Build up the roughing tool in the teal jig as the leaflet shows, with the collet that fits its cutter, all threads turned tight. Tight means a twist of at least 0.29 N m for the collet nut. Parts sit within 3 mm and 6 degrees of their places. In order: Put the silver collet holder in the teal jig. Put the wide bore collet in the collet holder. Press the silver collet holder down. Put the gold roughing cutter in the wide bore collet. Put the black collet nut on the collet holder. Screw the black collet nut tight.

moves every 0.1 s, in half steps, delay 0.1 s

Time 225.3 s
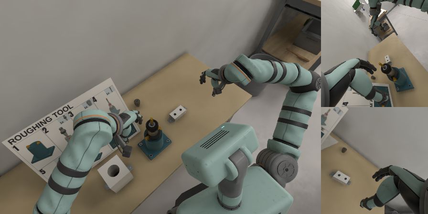C557 R541642366500600500456500590060t513503605i520576606m506576605e621626354 L470632314500600501460501408063t513499605i520423605m506423605e429629243

L458492439497468500500
L468494452497476500500
L479496467499484502500
L490496483
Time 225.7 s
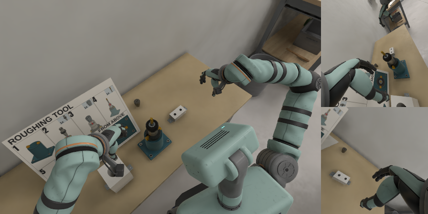C557 R541642366500600500456500590060t513503605i520576606m506576605e621626354 L461632302500600500481500402063t513499605i520423605m506423605e426634232

hold
hold
L503496500500500500500
hold
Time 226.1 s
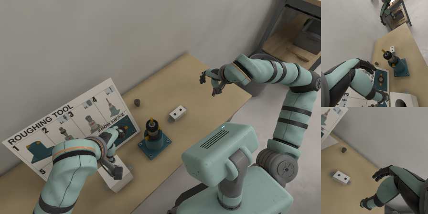C557 R541642366500600500456500590060t513503605i520576606m506576605e621626354 L460632301500600500482500402063t513499605i520423605m506423605e426635231

hold
hold
hold
hold
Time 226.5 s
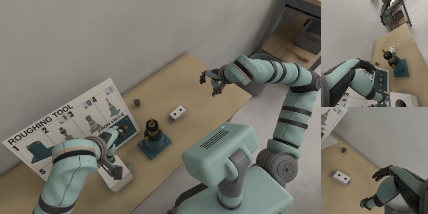C557 R541642366500600500456500590060t513503605i520576606m506576605e621626354 L460632301500600500482500402063t513499605i520423605m506423605e426635231

hold
hold
hold
hold
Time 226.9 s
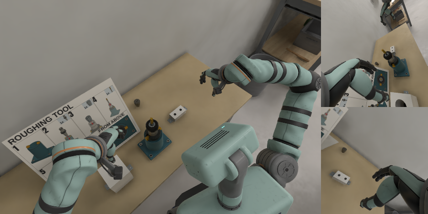C557 R541642366500600500456500590060t513503605i520576606m506576605e621626354 L460632301500600500482500402063t513499605i520423605m506423605e426635231

done
